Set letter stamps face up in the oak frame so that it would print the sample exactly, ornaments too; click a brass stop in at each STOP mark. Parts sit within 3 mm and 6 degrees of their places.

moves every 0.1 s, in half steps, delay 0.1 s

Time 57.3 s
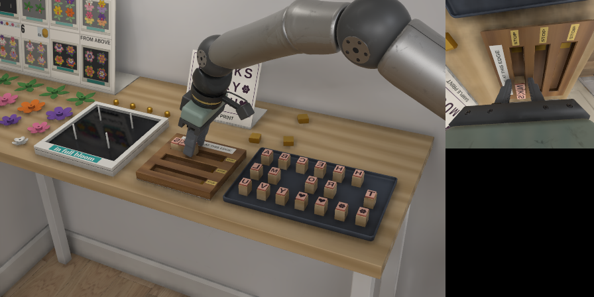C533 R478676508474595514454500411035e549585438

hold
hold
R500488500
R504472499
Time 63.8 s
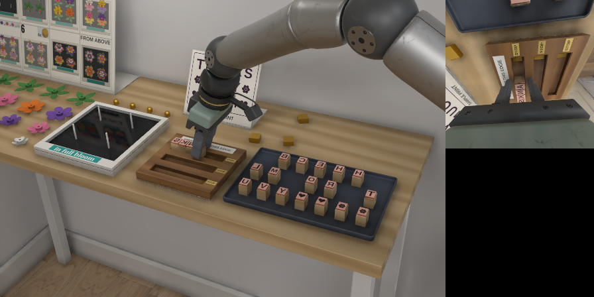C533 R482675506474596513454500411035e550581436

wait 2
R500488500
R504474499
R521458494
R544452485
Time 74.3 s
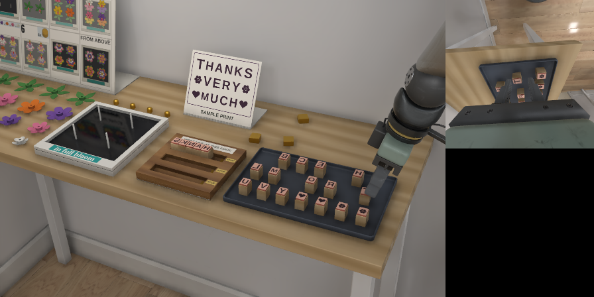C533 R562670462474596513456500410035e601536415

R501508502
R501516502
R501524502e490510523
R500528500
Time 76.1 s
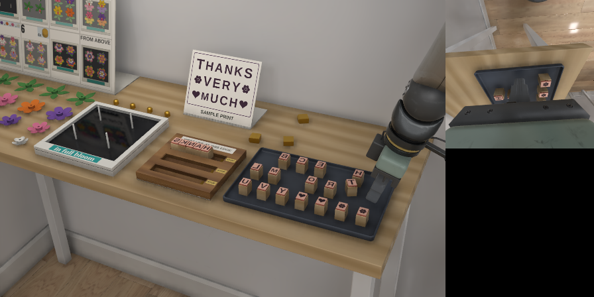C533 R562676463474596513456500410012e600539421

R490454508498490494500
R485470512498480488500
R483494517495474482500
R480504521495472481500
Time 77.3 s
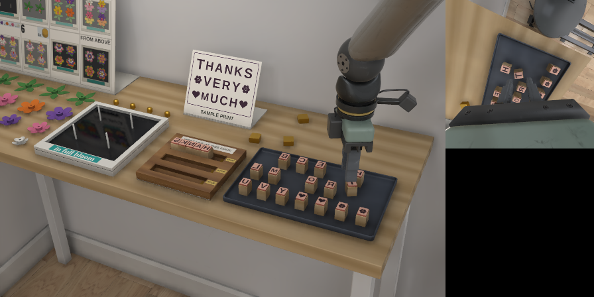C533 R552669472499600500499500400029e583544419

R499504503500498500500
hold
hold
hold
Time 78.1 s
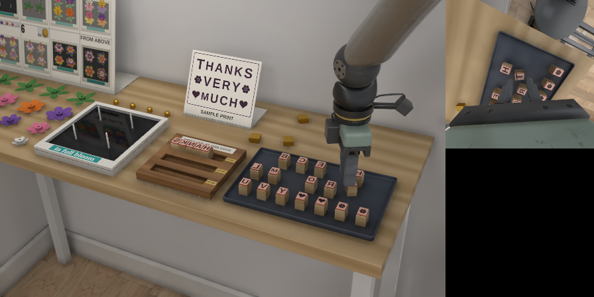C533 R552673473500600500502500400029e581545421

R500524500
R500514500501500502500
hold
R502502499
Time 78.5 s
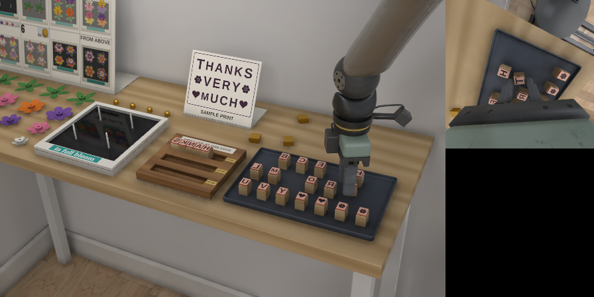C533 R552677473500600500502500400029e579547424

hold
R500500500500500500471
hold
hold
hold
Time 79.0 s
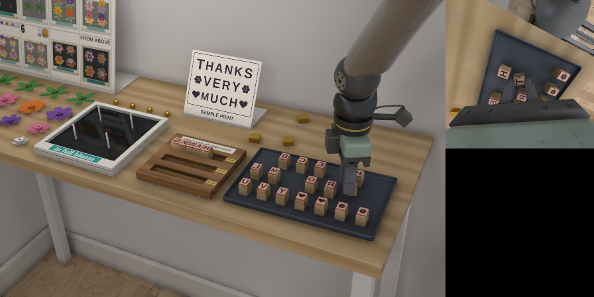C533 R552677472499600500502500400021e579547424

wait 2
R499494496500502500500
R500490494500506500500
R499494492500516500500
R499498492500524500500
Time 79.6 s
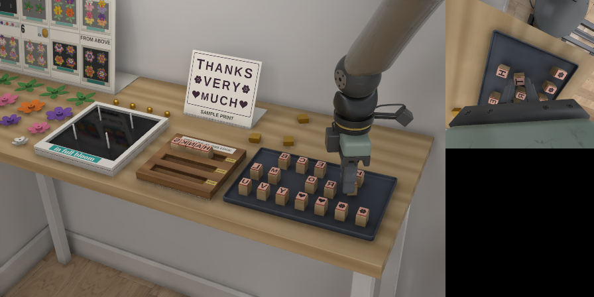C533 R552676471499600500498500400021e580547423

R497500493500528500500
R497500493500530500500
R499500492499530498500
R499500492500530500500
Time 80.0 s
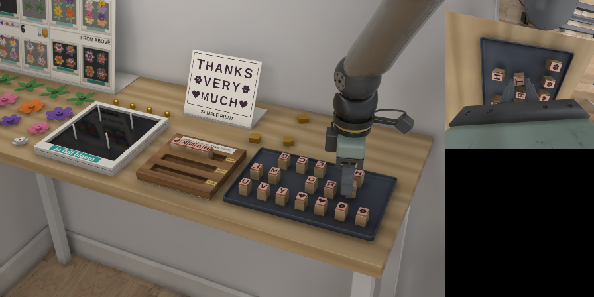C533 R551676470500600500476500403021e578546421

R497500493500528500500
R498500494500524500500
R500504496500516500500
R501508497500508500500
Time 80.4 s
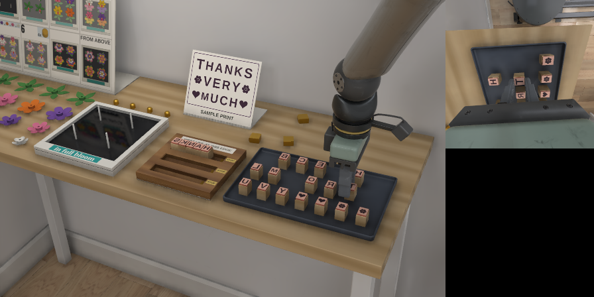C533 R551676468500600500457500410021e577546418

R499508498500504500500
R500504500500502500510
hold
hold
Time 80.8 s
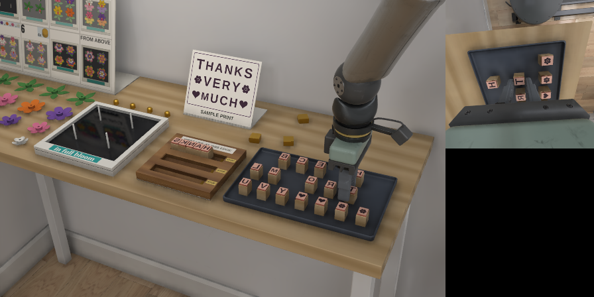C533 R551677468500600500455500411031e576547419

R498500501
R500500500501500502500
R503500497505500509500
R505498496508500516500
R507498495511500524500
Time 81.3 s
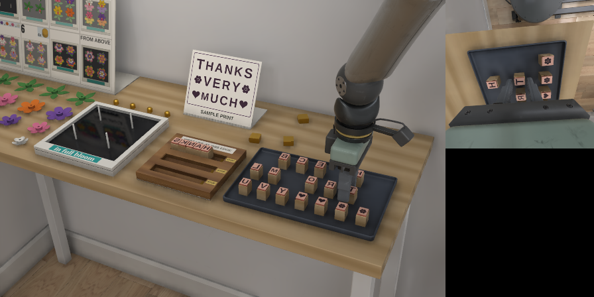C533 R551678468497600502455500411031e577546419

R507498497513500527500
R507498497511500524500
R506498498509500518500
R504498499506500510500
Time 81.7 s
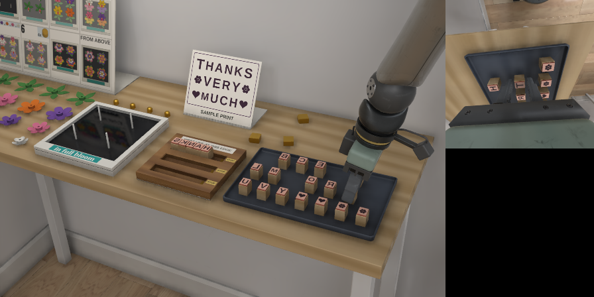C533 R553677467479597511455500411031e590542422

R502498499502500506500
hold
hold
R500500500
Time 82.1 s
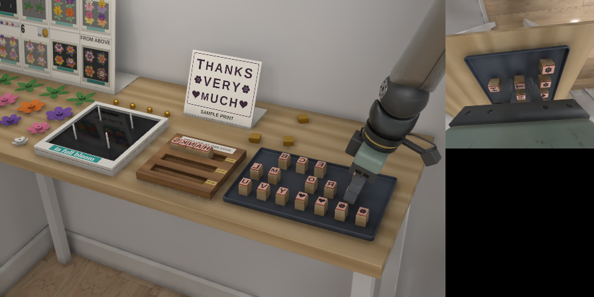C533 R553677467474596513455500411031e595541425

hold
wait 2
R502500499500498500469
hold
hold
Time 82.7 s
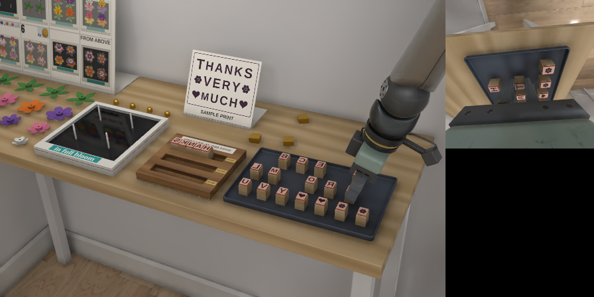C533 R554677467474596513455500410021e596541425

hold
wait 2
R500486500
R499470503
R488450507
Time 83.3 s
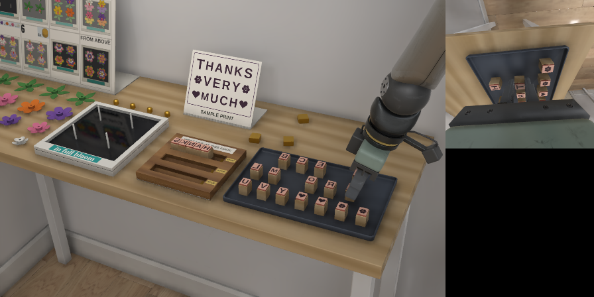C533 R554675467474596513456500410021e596541424

R468440517
R439460532
R417488547500502500500e442522512
R405500554
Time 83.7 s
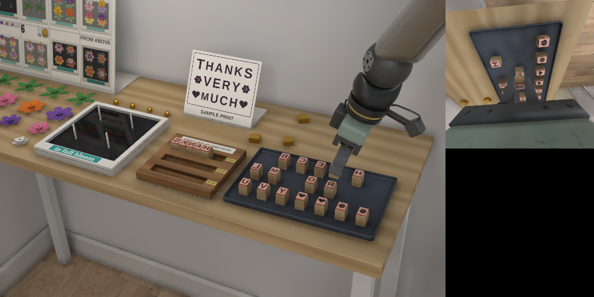C533 R544665472474596513455500411021e593539416

R404498552
R405500554
R405500554
R405500554
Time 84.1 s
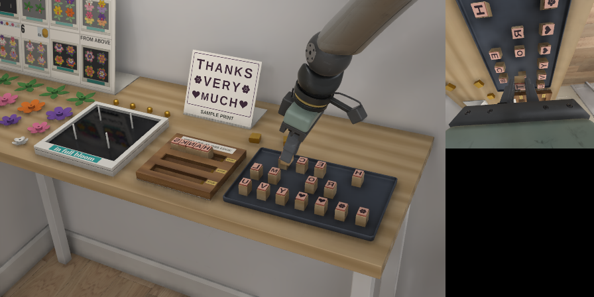C533 R522665484474596513455500411021e578547422

R405500554
R404500552
R408502551
R422514543
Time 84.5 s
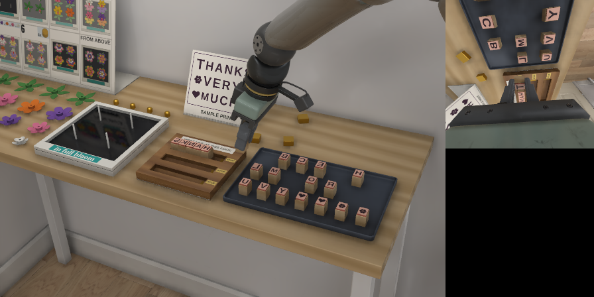C533 R501665496474596513455500411021e565558428

R442526533
R469528519
R490524506
R498514501
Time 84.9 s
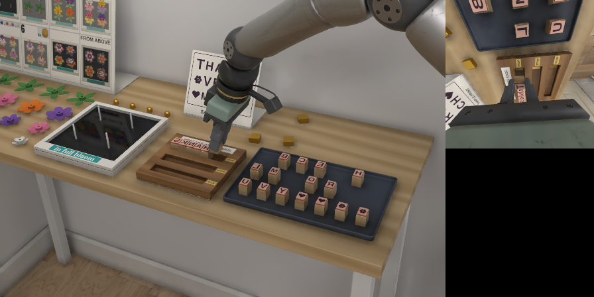C533 R490670502474596513455500411021e557570433

R500506500
hold
hold
hold
R500504500500502500500
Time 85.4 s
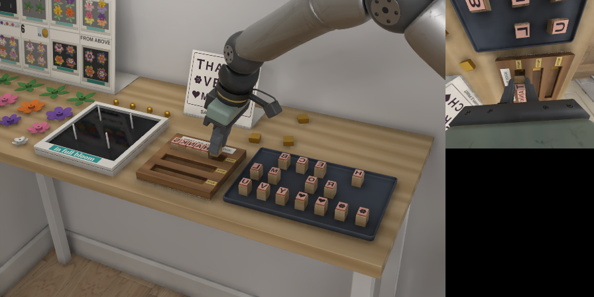C533 R490672502474596513455500411021e556571434

R500510500
R500514500
R498514501
R498512501
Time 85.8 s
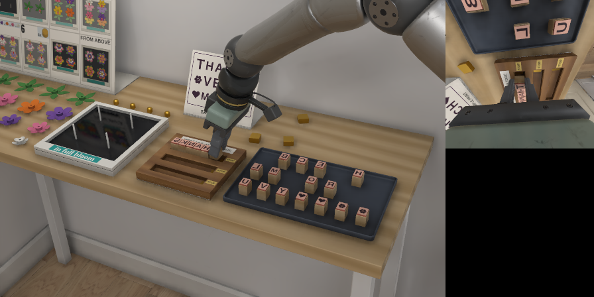C533 R490674502474596513454500411021e556571434

R498510501
R498504501
R498502501
hold
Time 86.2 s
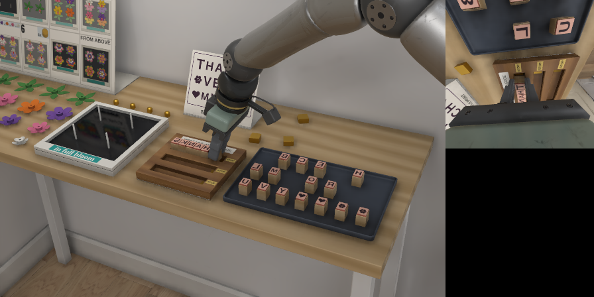C533 R490675502474596513454500411021e555573435

R498500501
hold
hold
R500500500502500499514
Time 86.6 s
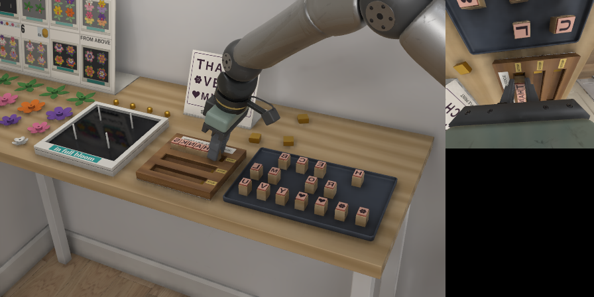C533 R489675502474596513454500411021e555573435

hold
hold
hold
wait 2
R500488500
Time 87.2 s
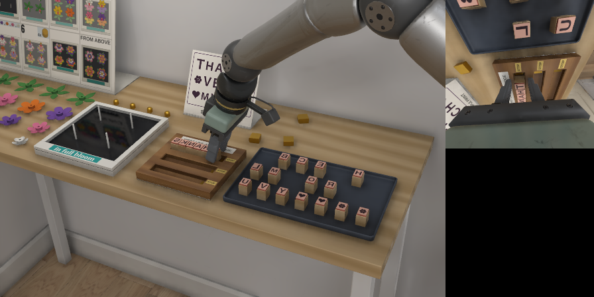C533 R489675502474596514454501411035e555573434

R504472499
R519458484
R537452468
R558466452e537438462
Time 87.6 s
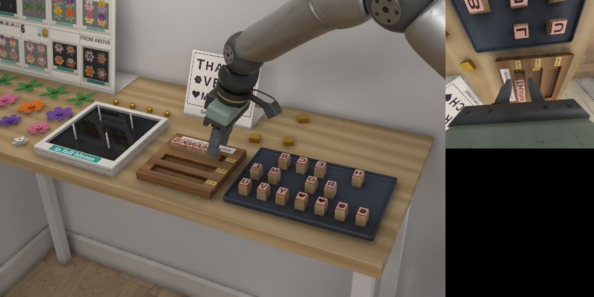C533 R491670501474596514454501411035e557568432

R575490439e544438459
R581500432497498499500e550442463
R580500430
R581500432
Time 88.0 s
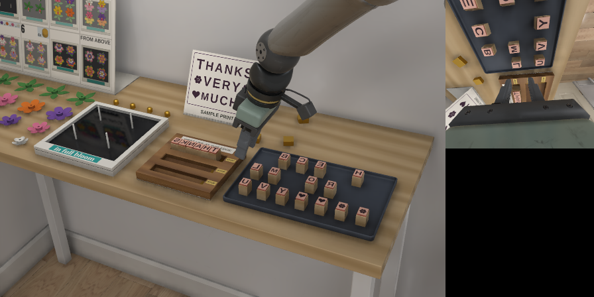C533 R506666488474595514455500411035e567555424

R581500432
R583502431500498500500
R583502431
R581500432
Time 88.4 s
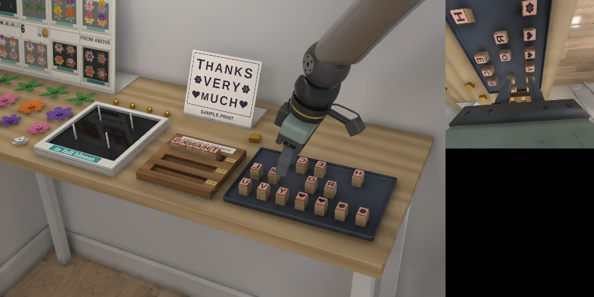C533 R525666473473595514455500411035e580544417

R577500434
R569506441
R557514452
R534518472
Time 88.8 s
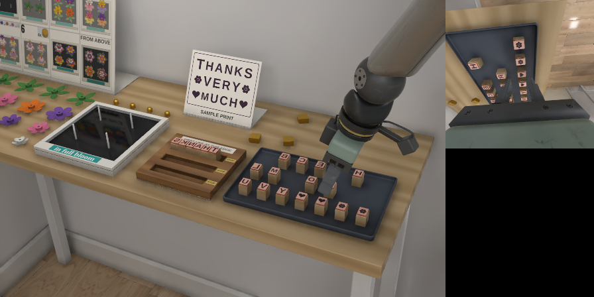C533 R542666458473595514455500410035e593537410

R515518490
R506514498
R501506497
hold
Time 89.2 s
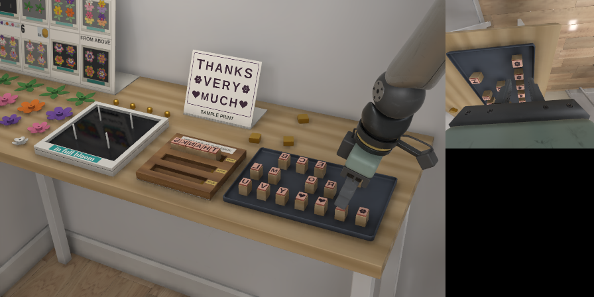C533 R547670454474596513456500410035e595537411

R498500501
hold
hold
R501508502
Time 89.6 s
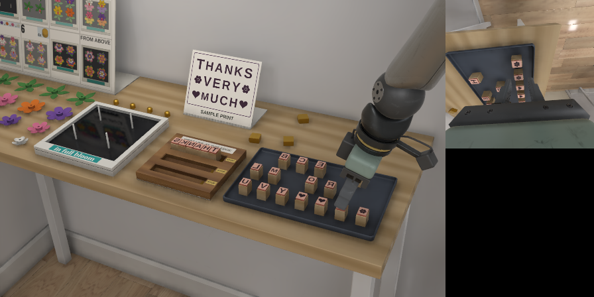C533 R547670454474596513456500410035e595537411

R501516502
R501526502
R502530499
R501522502500498500500
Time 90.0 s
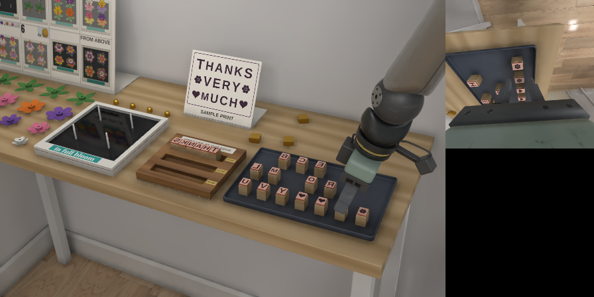C533 R547673455474596513456500410035e593539415

R500512500
R500506500
hold
hold
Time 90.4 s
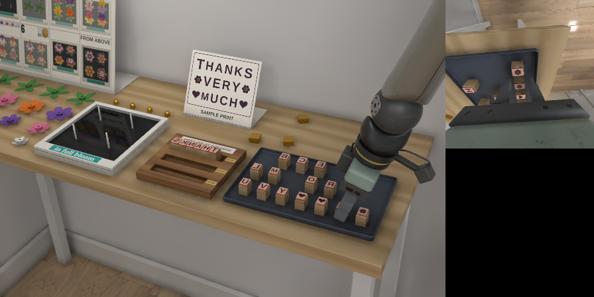C533 R547677455474596513456500410035e593540419

R500500500500500500465
hold
hold
hold
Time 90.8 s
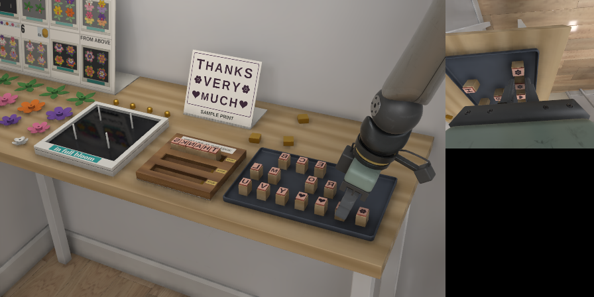C533 R547677455474596513456500410021e593540419

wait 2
R500488500
R498472501
R488450507
R472440517
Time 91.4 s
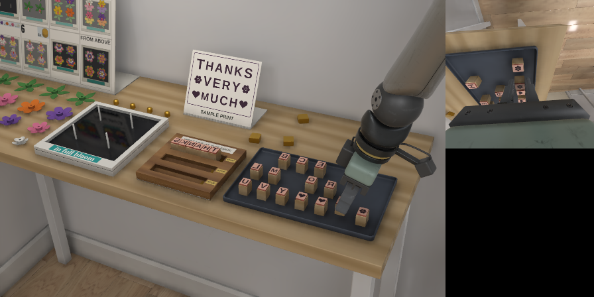C533 R547672455473596513456500410021e593539416

R444458532
R418486549499502498500
R408500555
R407500553e431534520
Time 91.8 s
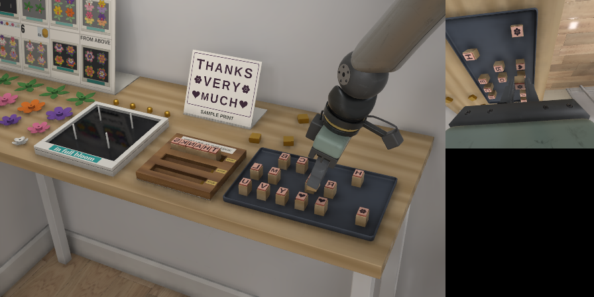C533 R532665463475596512456500410021e588539411

R407498553e433536520
R408500555
R408500557
R408502555
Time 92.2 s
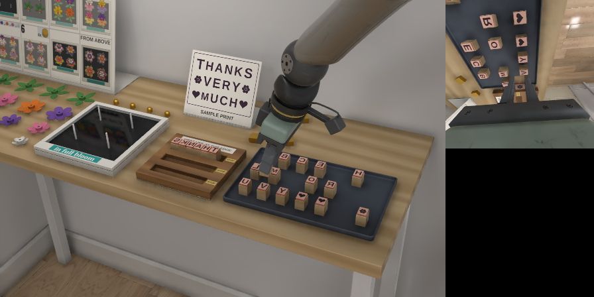C533 R512665476475596513456500410021e573548416

R407500553501502502500
R408500555
R408500555
R408500555
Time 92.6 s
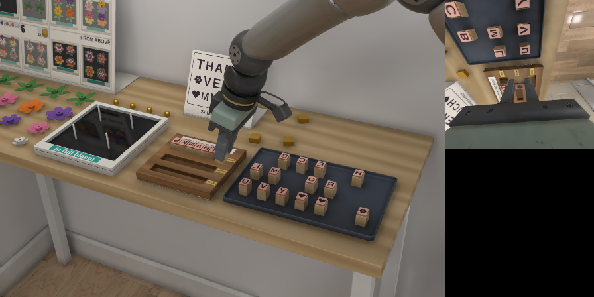C533 R493665486475596513455500411021e560560422

R408500555
R411502554
R427514545
R444528532
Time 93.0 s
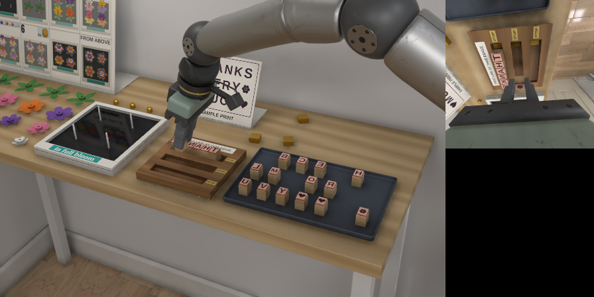C533 R471666499475596513455500411021e548578431

R469530519
R490524508
R499510503
R500506500
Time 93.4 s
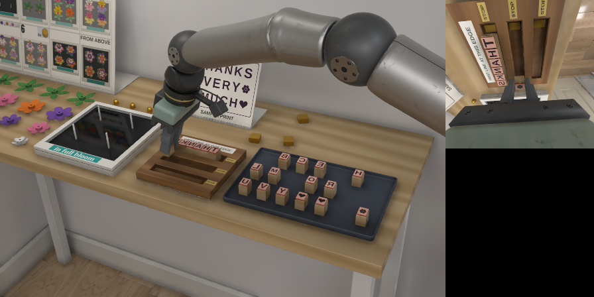C533 R465671503474596513455500411021e544590435

hold
hold
hold
R500504500500502500500
R498510501
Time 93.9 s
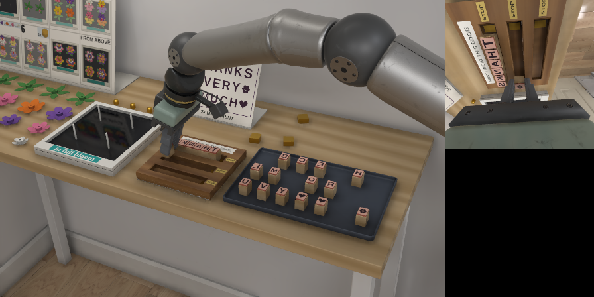C533 R465672503474596513455500411021e544590436

R498514501
R500514500
R500510500
R498506501
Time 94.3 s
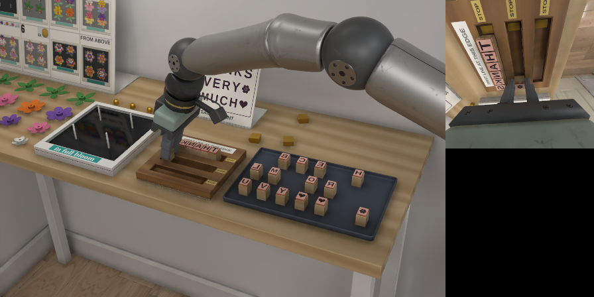C533 R465675503474596513454500411021e544592436

R496504501
hold
hold
hold
R500500500502500499514
